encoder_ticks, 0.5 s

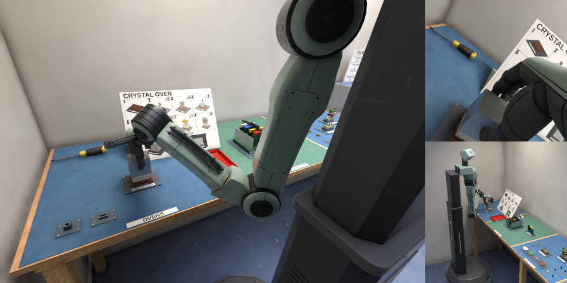R joints -57 -1 131 -39 -94 40, 426 289 102, 22 1 -97, 97 2 22, 51, tips 20 20 149, 31 89 150, 8 90 150, -14 51 67. Torso joints 657. Base. Camera -196 345 483, 77 -43 -46, -46 -89 6
1405,2033,3533,1604,980,2503,51,20,20,149,31,89,150,8,90,150,-14,51,67,657,0,0,2048

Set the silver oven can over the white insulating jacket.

1406,2025,3517,1607,994,2523,36,20,34,147,30,83,149,8,84,149,-14,51,67,657,0,0,2048
